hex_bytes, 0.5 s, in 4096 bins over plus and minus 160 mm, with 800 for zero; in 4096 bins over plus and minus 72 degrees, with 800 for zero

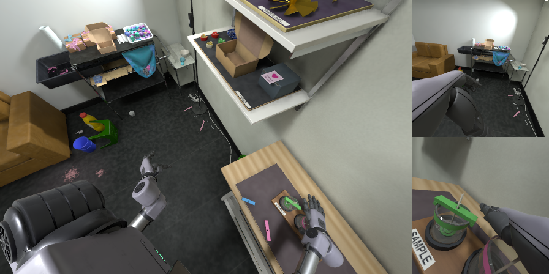R 523 857 -16, -3 98 21, 60 -16 79, 30, tips 56 104 74, 30 143 97, 5 154 102, -20 145 97, -44 122 86. L -234 686 222, 34 78 52, 83 1 -56, 96, tips 15 12 123, 26 -105 124, 5 -106 125, -16 -106 122, -40 -102 103. Base. Camera 903, 0 89 46, 100 0 0

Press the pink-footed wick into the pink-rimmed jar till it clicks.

8137579017F6834803B1B80080080080080080080080080080080080080080080080A8278377FD8057FE000800800800800800800800800800800800800800800800800800800
